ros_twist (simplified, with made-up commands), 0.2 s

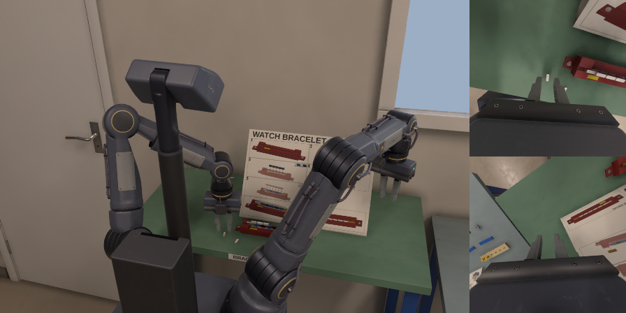R 383 -473 180, 0 0 -100, 41 91 0, 23. L 304 9 35, 0 0 -100, 16 -99 0, 23. Base. Camera -766 -379 887, 84 27 -47, 29 -96 -3

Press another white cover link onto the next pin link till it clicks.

right_twist: {linear: {x: 0.000, y: 0.000, z: 0.000}, angular: {x: 0.00, y: 0.00, z: 0.00}}
right_gripper: {position: 0.023}
left_twist: {linear: {x: -0.001, y: 0.001, z: -0.005}, angular: {x: 0.00, y: 0.00, z: 0.00}}
left_gripper: {position: 0.023}
cmd_vel: {linear: {x: 0.000, y: 0.000}, angular: {z: 0.00}}
